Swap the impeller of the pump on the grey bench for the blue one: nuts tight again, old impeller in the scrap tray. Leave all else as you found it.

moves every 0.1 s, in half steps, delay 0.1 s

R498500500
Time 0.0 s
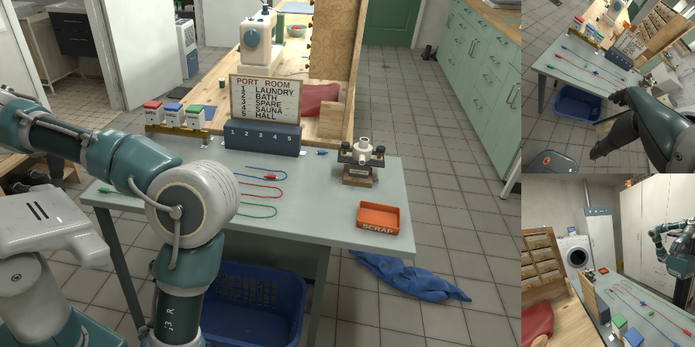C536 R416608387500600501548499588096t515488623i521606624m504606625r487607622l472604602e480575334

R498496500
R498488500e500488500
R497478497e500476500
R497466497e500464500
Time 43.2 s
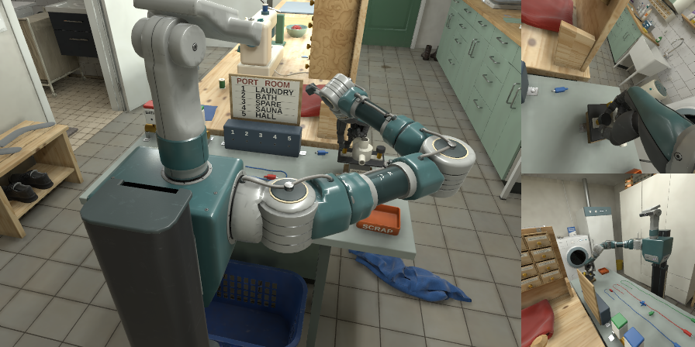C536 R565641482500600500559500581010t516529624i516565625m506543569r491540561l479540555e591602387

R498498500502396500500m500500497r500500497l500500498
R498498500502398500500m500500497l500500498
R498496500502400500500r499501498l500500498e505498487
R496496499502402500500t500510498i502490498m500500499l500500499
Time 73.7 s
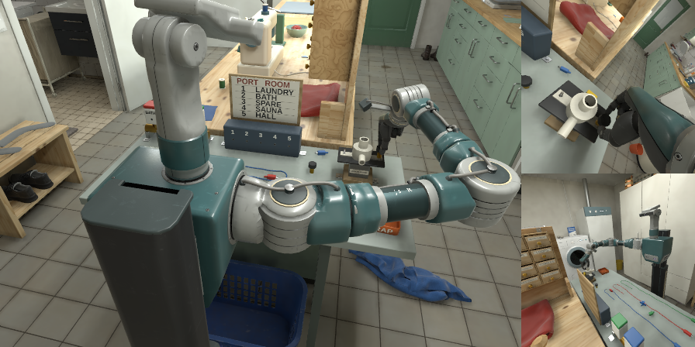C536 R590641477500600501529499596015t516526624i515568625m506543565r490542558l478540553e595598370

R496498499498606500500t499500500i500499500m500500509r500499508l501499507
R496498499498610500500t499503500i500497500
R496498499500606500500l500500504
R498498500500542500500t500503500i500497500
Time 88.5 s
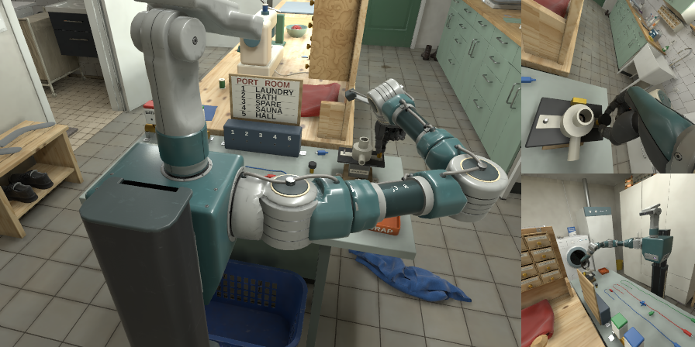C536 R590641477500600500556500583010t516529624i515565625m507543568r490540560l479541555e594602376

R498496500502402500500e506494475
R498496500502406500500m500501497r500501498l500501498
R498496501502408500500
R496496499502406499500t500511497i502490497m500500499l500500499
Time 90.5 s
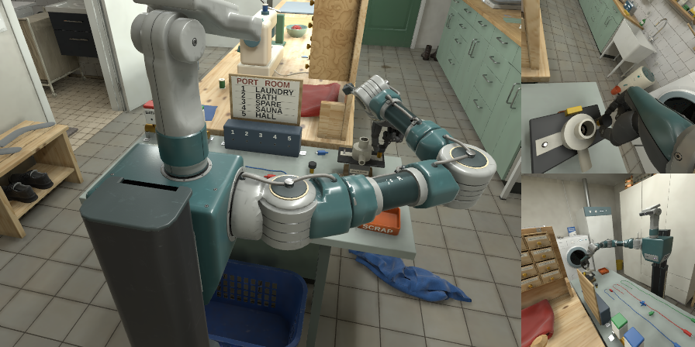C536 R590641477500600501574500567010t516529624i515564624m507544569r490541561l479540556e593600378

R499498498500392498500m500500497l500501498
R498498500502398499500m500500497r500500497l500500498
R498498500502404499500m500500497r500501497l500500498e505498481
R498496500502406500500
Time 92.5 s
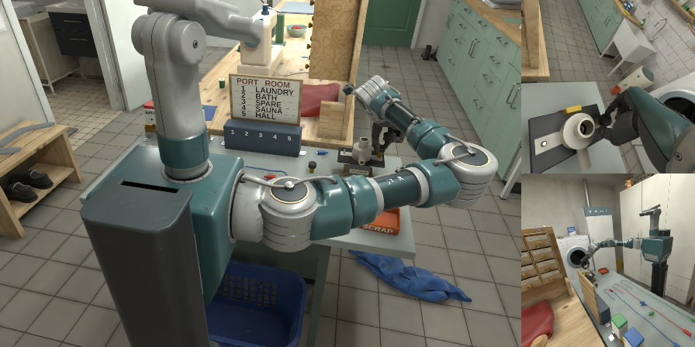C536 R590641477500600501588499547010t513529624i516565625m506544571r490541563l479540557e592599384

R499498496500412500500t505521494i503482494m500500497r500500497l501501498
R499498498500392500500t504517495i501485495m500500497r500500497l501501498e516506434
R498498500500392498500t502519494i501483494m500500497l500500498
R498498500502400499500t502520494i502481494m500500497r500501497l500500498
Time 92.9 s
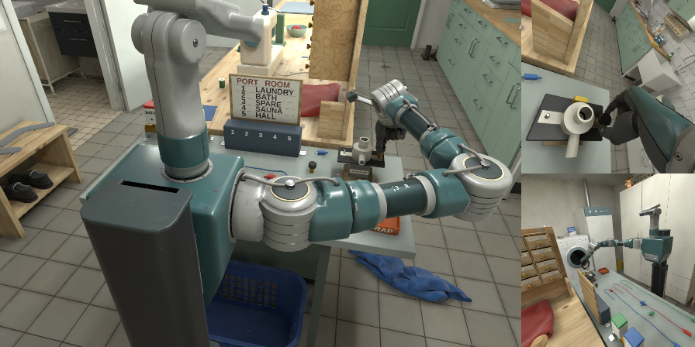C536 R590641477500600500541500591010t516529624i515565625m506544566r490541559l479541554e595600372

R498496500502404500500i503482494m500500497l500500498
R498496500502406500500m500501498r500501498
R498496501502406500500t500517495i502484495
R496496501502404500500t500507498i501493498e493504546
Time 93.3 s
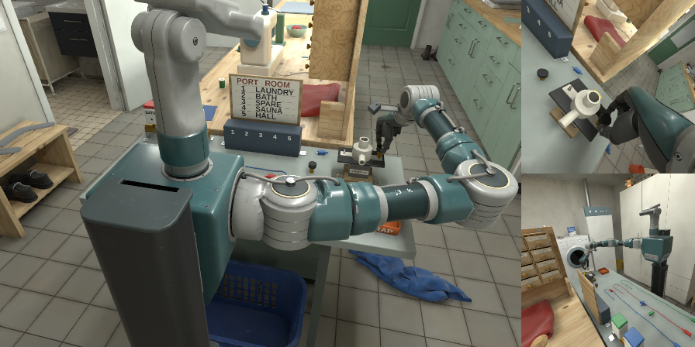C536 R590641477500600500476500597010t517530624i515565625m506544563r490542557l479541552e595602372

R496496501502400500500t499500500i501500500m500499501r500500501l500500501
R496496499502454500500t499499500i500501500
R496498499502532500500t499499500i500502500
R497498495500584500500i500502500
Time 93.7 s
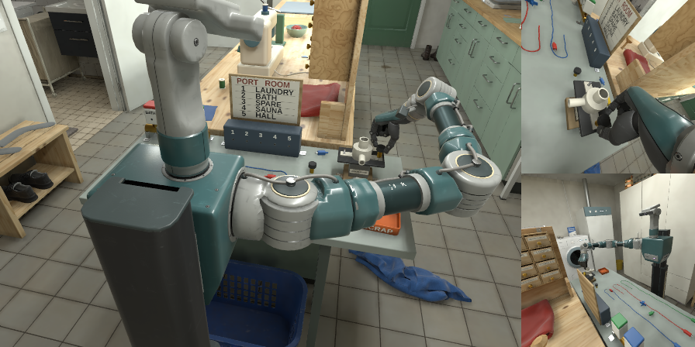C536 R590641477500600500450500586014t517526625i515566625m506543564r490542558l478541553e594602377

R497498495500596502500i500501500
R496500499500594502500i500499500
R498500500498594501500i500499500e500490490
R496500499498594500500
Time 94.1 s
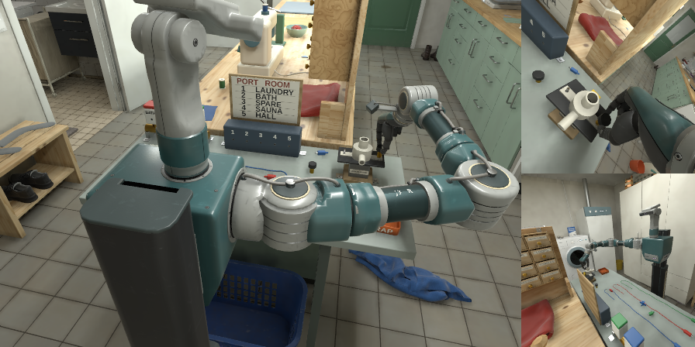C536 R590641477500600500513500599013t517527624i515567625m506543564r490542558l478541553e595600370

R496498499500600500500
R496500499500606500500t499502500m500500509r500499507l500499506e490492551
R498500500498610500500t499503499m500500510r500499508l500499507
R498498500498606500500t500511497i501491498m500501506r500499505l501499504
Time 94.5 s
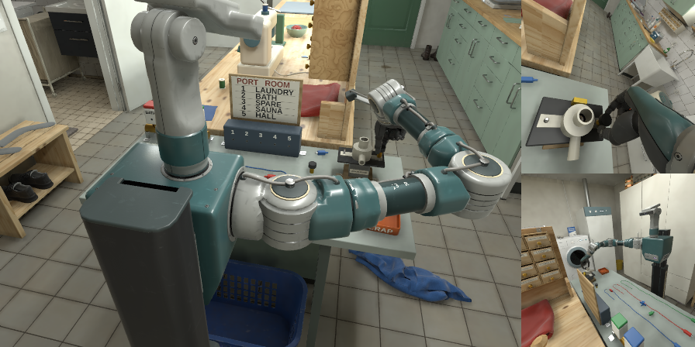C536 R590641477500600501575500566013t516527624i515567625m506543571r491541563l478539557e593598379

R499500498498544500500t501518494i502484495m500501498r499500498l501500498
R499498498500464500500t503521493i503481494m500500497l501500497
R501498496500410500500m500500497r500500497e516502434
R501498496500396500500t503520494m500500497r500500497l500501498
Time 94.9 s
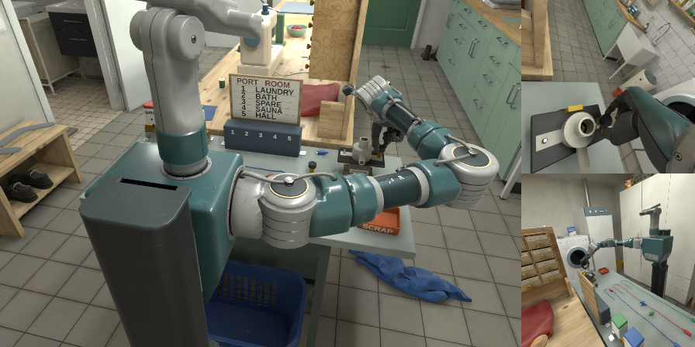C536 R590641477500600501571500571010t516529624i516565625m507544570r490540562l479539556e593599377

R498498500500398498500m500500497l500501498
R498498500502400500500t500520494m500500497r500501497l500501498
R498498500502404500500
R498496500502406500500m500500497r500501498l500501498
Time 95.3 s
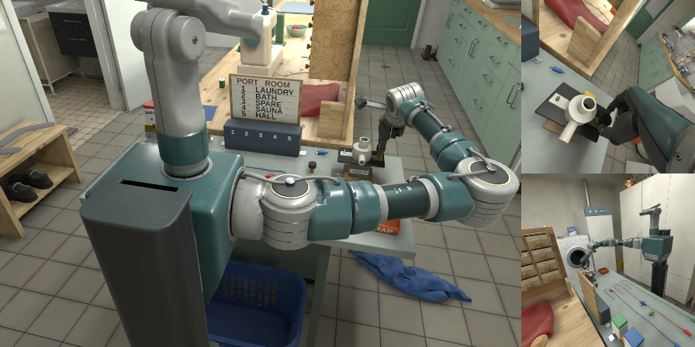C536 R590641477500600500517500599010t516529624i516565625m507544566r490541559l478541554e595600371

R498496500502406500500t500512497i501489497m500500499r500500499l500500499
R498496500502402500500t500502500i500498500m500500501r500500501l500500501e494506544
R496496499504412501500t500499500i500501500
R496496501504446501500t499499500i500501500r500500501
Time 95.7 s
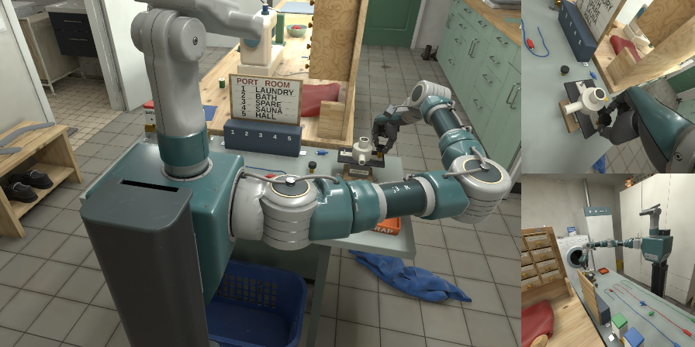C536 R590641477501600501447500585012t517528625i516566625m507544566r490541559l478541553e594601377

Rt499499499
hold
hold
R497498497498538501500t499502500
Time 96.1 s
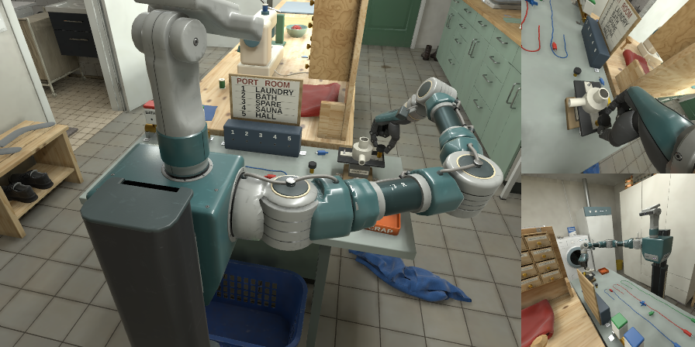C536 R590641477500600501440499580014t516526624i516566625m507544566r490541559l478541554e593602379

R499500498498578501500
R499498496498596500500i500499500
R497498497500594500500e503488470
R496500499500592500500t501501500
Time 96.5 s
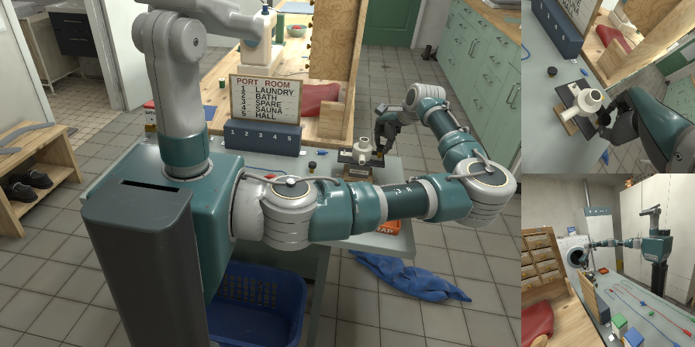C536 R590641477500600500494500600013t515527624i516567625m507544566r490541559l478541554e595600371

R498500500500594502500
R498500500500598502500i500498499
R498498500500602500500e491492545
R496498499498604500500t500506499i500495499m500500507r500499506l501498505
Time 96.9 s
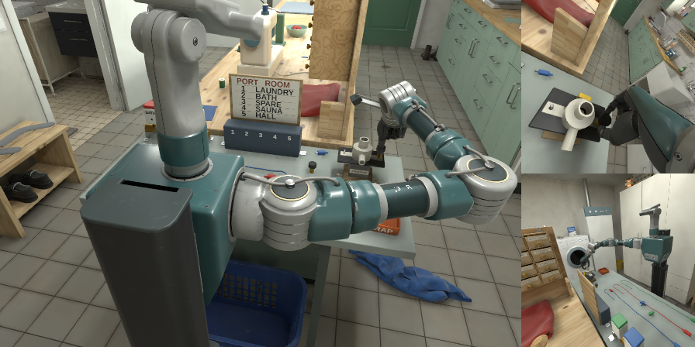C536 R590641477499600501558500581013t516527624i516566625m507544566r490541559l478541554e594599374

R496498499498606500500t501514496i501488497m500500505r500500504l501499503
R496500499498568500500t501522493i502481494m500501500r500501500l501500500
R499498498500492500500m500500497r500500497e502498492
R499498498500426500500t504520494m500500497r500500497l500500498e515502444
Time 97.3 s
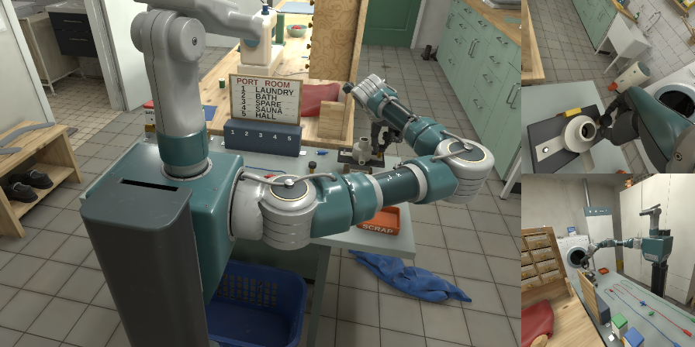C536 R590641477500600501588500547010t513529624i515565625m507544569r490541562l479540556e592598384

R499498496500400500500m500500497r500500497l500500498
R499498498500396498500m500500497l500501498
R498498500502398499500m500500497r500501497l500501498
R498498500502402500500
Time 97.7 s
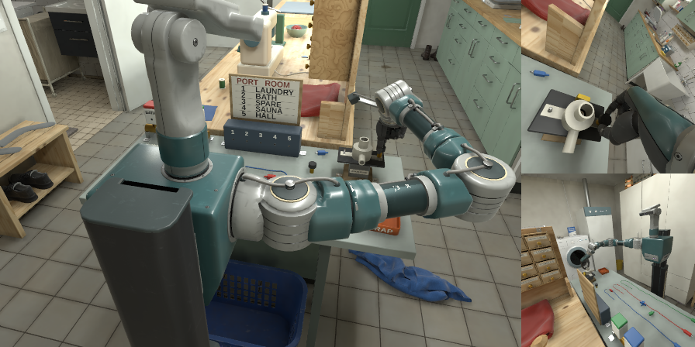C536 R590641477501600500531500595010t517529624i515565625m507544565r490541558l479541553e595599371

R498498500502406500500t500519494m500501498r499501498l500501498e499504498
R498498500502408500500t500516495i503485495
R498496500502406500500t500506499i501494499m499500500r500500501l501500500
R496496499502406500500t500499500i500501500m500499501l500499501
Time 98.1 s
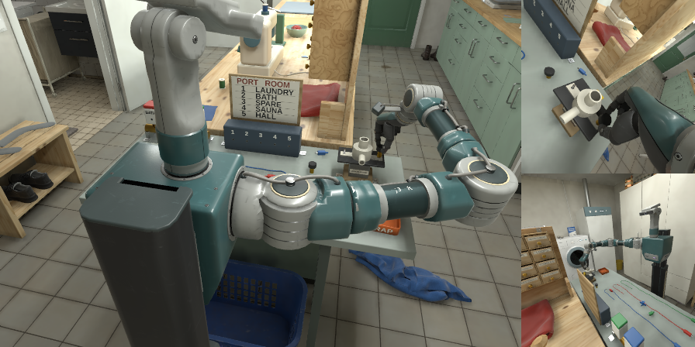C536 R590641477501600500467500594011t517529624i516565625m507545564r490542556l478542551e594601373

R496498501502462500500t500499500
R496498499502536500500t499499500i500501500
R499498496500582500500
R497498497500592502500i499500500
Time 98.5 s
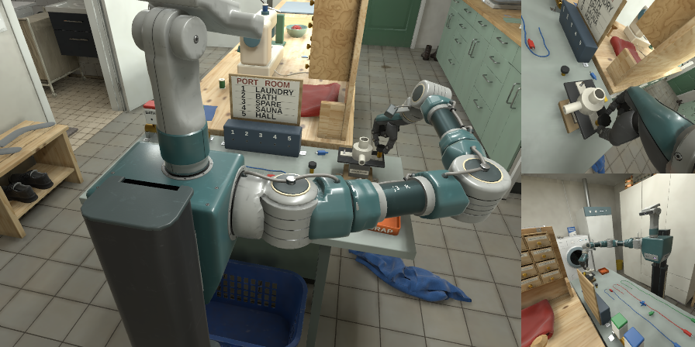C536 R590641477500600501474499597014t517527624i515567625m507544565r490542558l478541552e595601372

R496500499500592502500i500499500
R498500500500594500500
R498500500498596500500
R496498499500598500500
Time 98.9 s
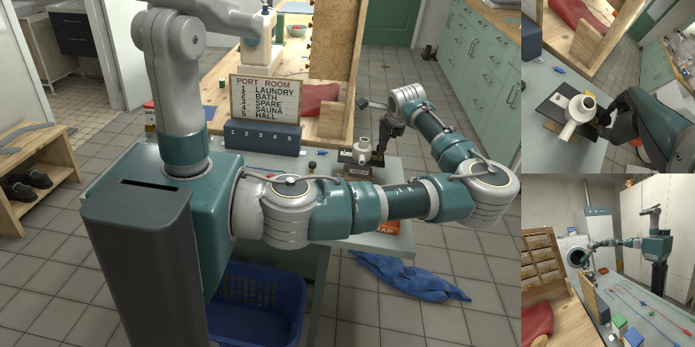C536 R590641477500600500538500592014t516527624i515567625m507544565r490542558l478541552e595600372

R496498499500600500500t499505499i500496499m499500509r500499508l501498507
R496498499500600502500t500513497i502489497m500500507r500499506l501499505
R496496499498578501500t501521494i503481494m500500502r500500501l501500501
R496494499498542500500t503521493i503481494m500500497
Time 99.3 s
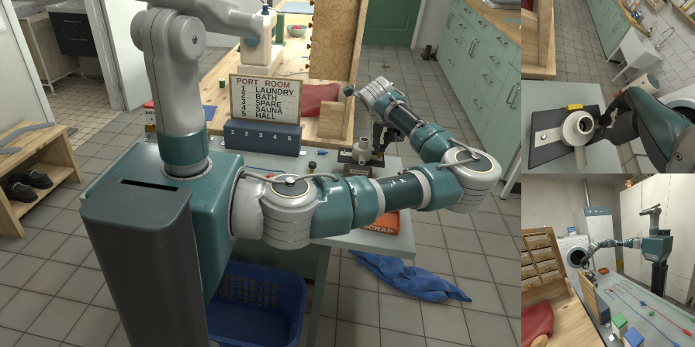C536 R590641477500600501586500551010t514529624i516565625m507543571r490541563l479540557e592600383

R499492498498492500500
R499492498500444500500t505521493m500500497r499500497l500501498
R499492498500412500500m500500497l500501498
R498492500502402499500m500500497r500501497l500501498
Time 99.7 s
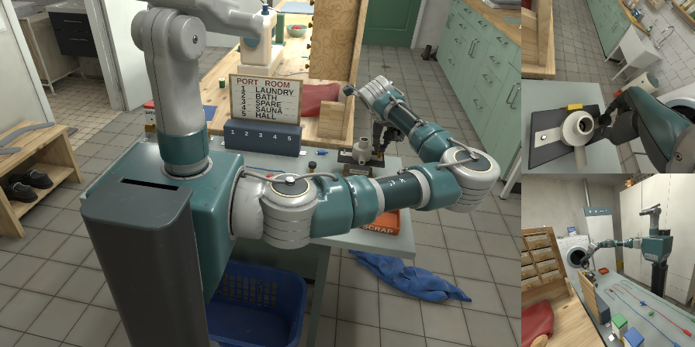C536 R590641477500600500568500573010t517529624i516565625m507543566r490541559l479541554e594601377

R498492500502402499500
R496492499502404500500t501520493m500501498r500501498l500501498
R496492501502406500500
R496492501504406501500
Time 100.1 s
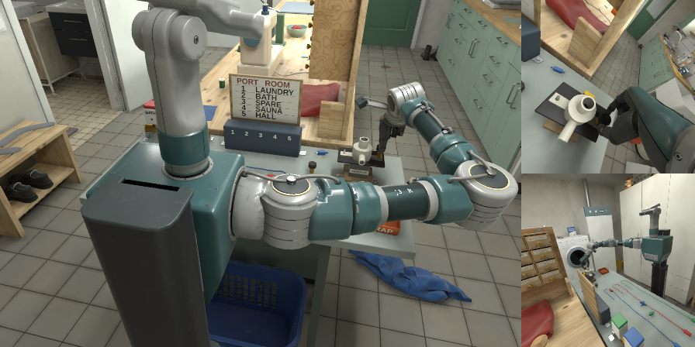C536 R590641477500600500508500600010t517529624i516565625m506544564r490542557l478542551e595602370

R496492499504404499500
R497498497502402499500
R496500499500414500500
R496500499500450500500
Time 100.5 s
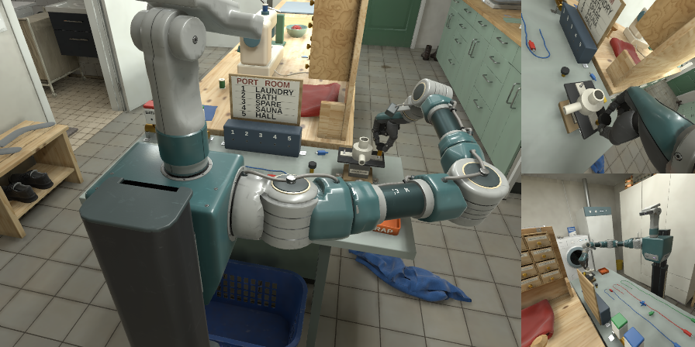C536 R590640477500600501451499587010t517529624i516565625m507544563r490542556l478542551e594603375

hold
hold
R495498497500500500500
hold
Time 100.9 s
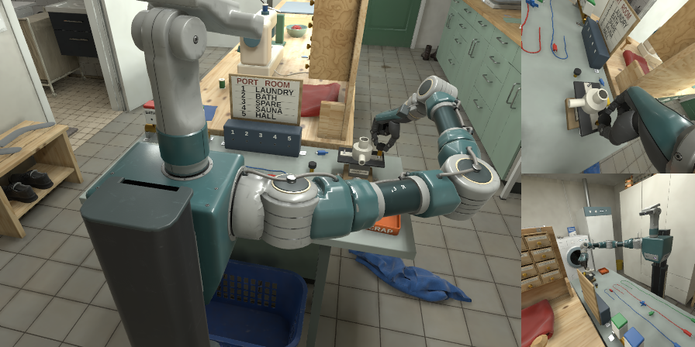C536 R590640477500600501440499580010t517529624i516565625m507544563r490542556l478542551e593604380

hold
R498482500t500519494m500501499r500501499e498506508
R497464497
R488452489500506500500t500517495i502483495
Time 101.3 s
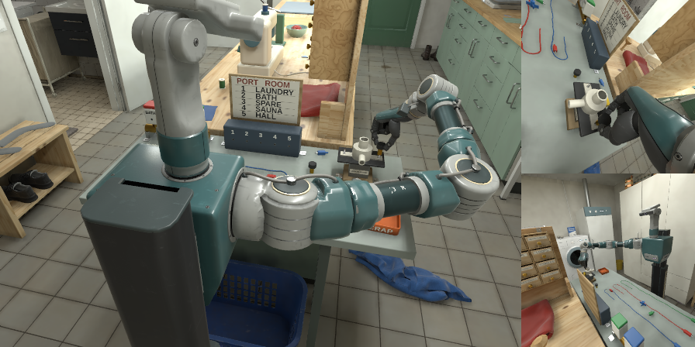C536 R590637477500600501440499580010t516529624i516565625m506545563r490543556l478542551e593605380

R479454477500512500500i502484495
R460470453500518498500
R444490433500522500500t501516495
R432514422498526500500
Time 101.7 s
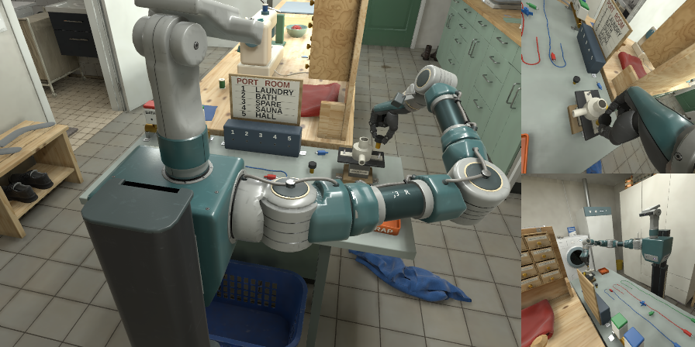C536 R583631469500600501449499586011t516529624i515565625m507545563r490543556l478542551e595603370

R428534421498526500500
R430550424500526500500
R435560429500528502500
R441572435500528502500
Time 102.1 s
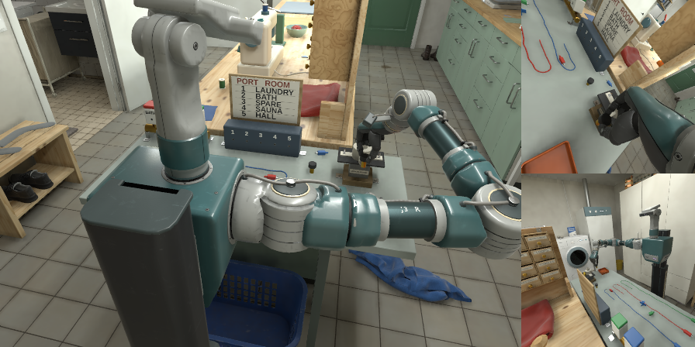C536 R570640453500600501467499594011t516529624i515565625m507545563r490543556l478542551e595603351

R447582444498528500500
R461586458500526500500
R473582473500522500500
R485566484500514500500
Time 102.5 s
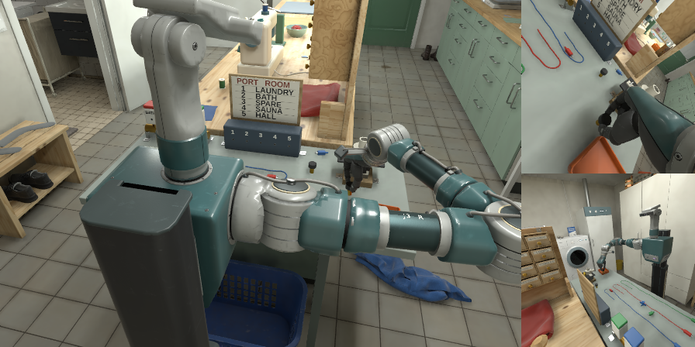C536 R561657444500600501484499599011t516529624i515565625m507545563r490543556l478542551e594602343

R493544494500508500500
R496528499
R498518500
R499510498
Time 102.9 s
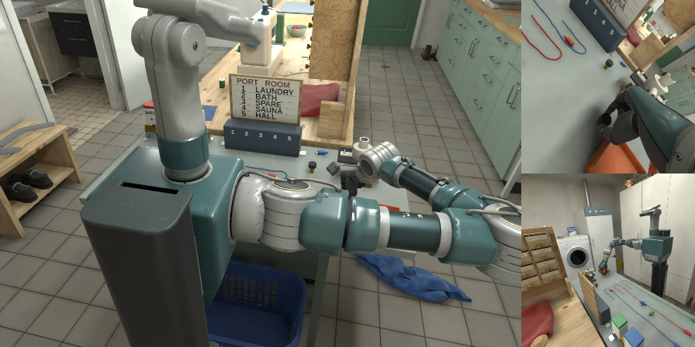C536 R560664443500600501487499599011t516529624i515565625m507545563r490543556l478542551e594603343

R499506498
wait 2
Rt500508498i501492498
Rt500501500i500500501
Rt500499500i500501500
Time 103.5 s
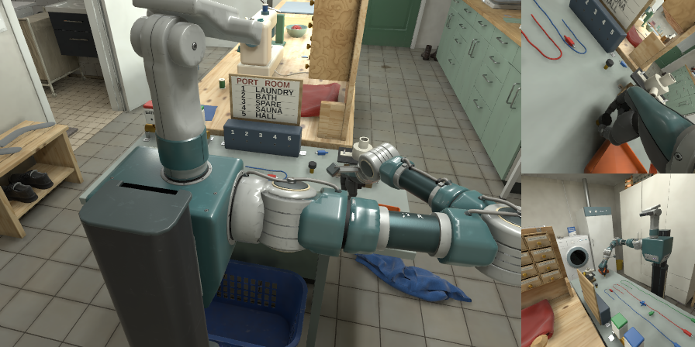C536 R560664443500600502488498599012t516529624i515566625m507545563r490543556l478542551e594603343

Rt500499500i500501500
Rt500498500i500501499
Rt500498500i500502500
hold
Rm500500501r500500501l500500501
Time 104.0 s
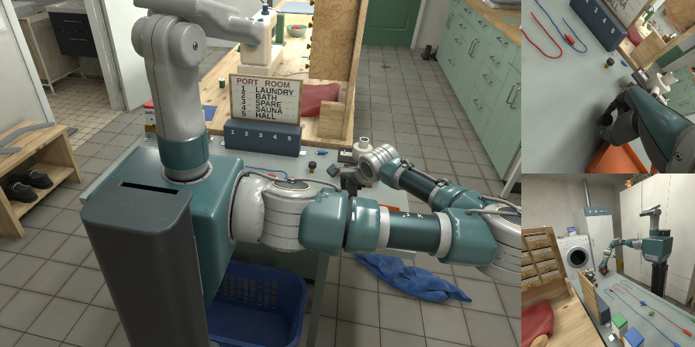C536 R561665443500600501487499599016t516526624i515569625m507545563r490543556l478542551e594603343

R498486500t499496500i500503500m500499505r500498504l501498503
R496466499m500498507r500499503l500499503
R498446500500502500500t499494500i500505500m500498508r500498506l501498505
R499438504500506500500i500504500m500500506l500499503
R507426516500512500500t500496500m500500504r500500504
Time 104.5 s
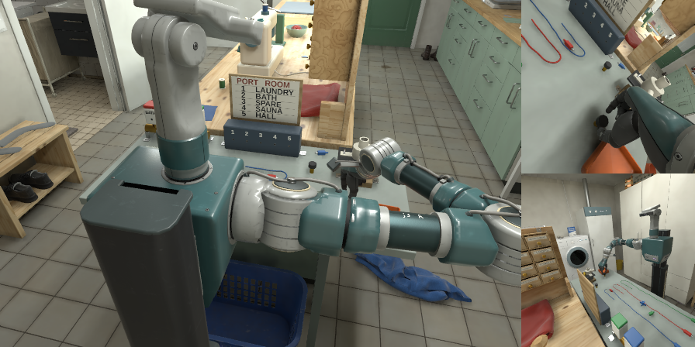C536 R561659443500600501488499599021t515522624i515572625m507543569r490541560l478540555e594602343

R511414533500516500500r500500502l500500502
R519408550500518500500m500500502r500500502
R524414563500518502500r500500502
R530424575500518502500r500500502l500500501
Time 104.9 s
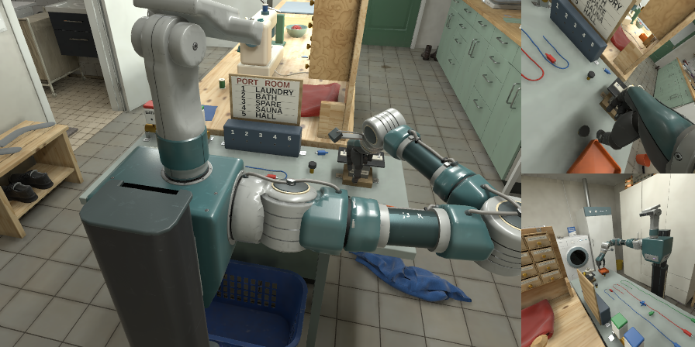C536 R564640451500600501500499600026t515518624i515575625m507543574r490540565l478540558e596603353

R534434582500518500500
R536448584500518498500l501500501
R536464584500518498500
R530486575500516500500
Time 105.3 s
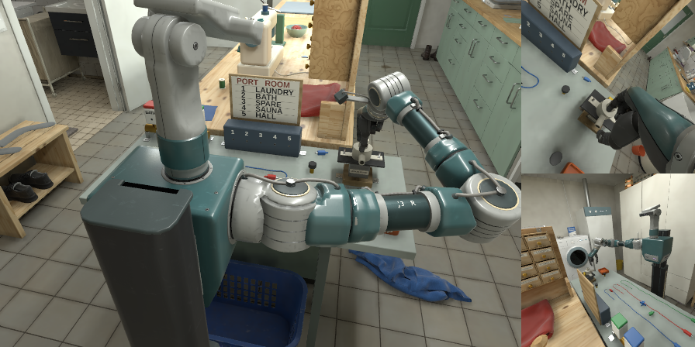C536 R572628469500600501513499599026t515518624i515575625m507543574r490540566l479539559e595604372

R523510559500514500500e494486544
R515530534500510498500e495490519
R507540514502506499500
R500542502
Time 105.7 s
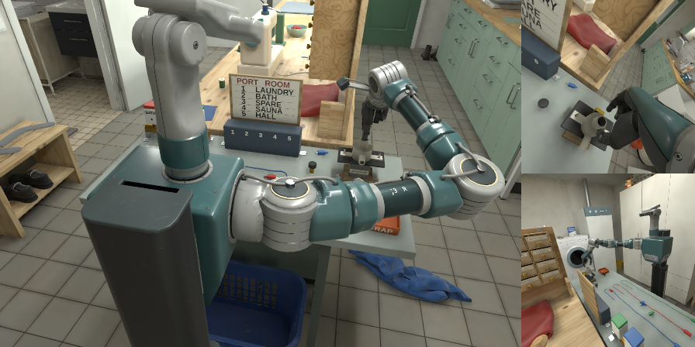C536 R576630480500600500521500598026t515518624i515575625m507543574r490541566l479540559e593603378

R498532500500502498500
R498520500
hold
hold
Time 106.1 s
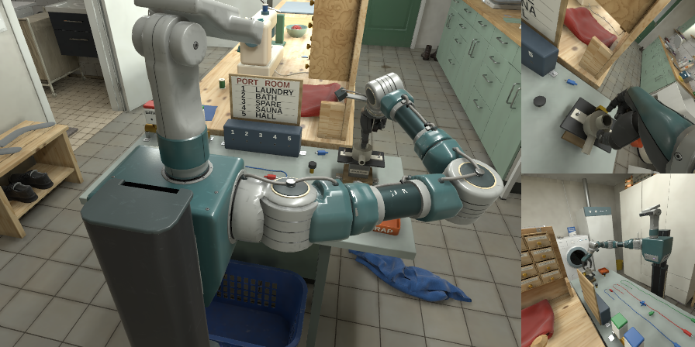C536 R577637480500600500522500597026t515518624i515575625m507543574r490541566l479539559e593605377

hold
R500498498t500502500i500497500
R502500500i500498500
Rt500507499i501493499m500500498r500500498l500500499
Rt500504500i500496500m499500500r500499500l500499500
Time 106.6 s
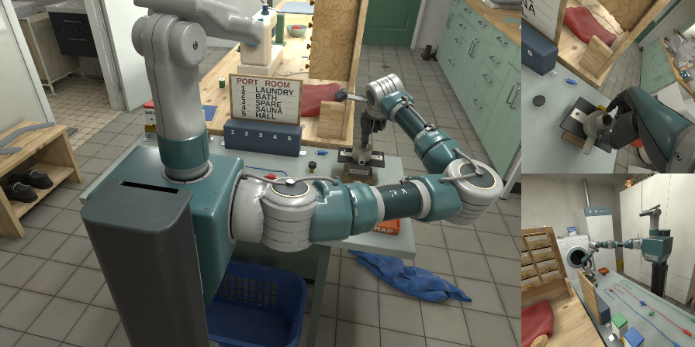C536 R577638480500600501522499597023t515520624i515573625m507543574r490541566l479539559e593605377

Rt500503500i500496500
Rt500502501i500497501m500500501r500500501l500500501
Rt500503500i500496500
Rt500504500i500495500
